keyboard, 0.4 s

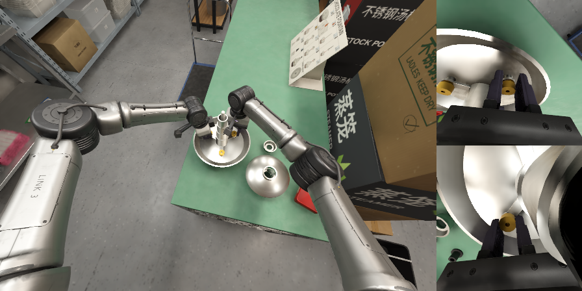R 73 628 373, -5 98 -19, -96 0 27, 22. L -51 627 359, 18 98 5, -25 0 97, 22. Base. Camera 716, 0 90 43, 100 0 0

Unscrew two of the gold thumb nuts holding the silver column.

R> a3 w1 q13 z11 L> d1 s3 q13 z11
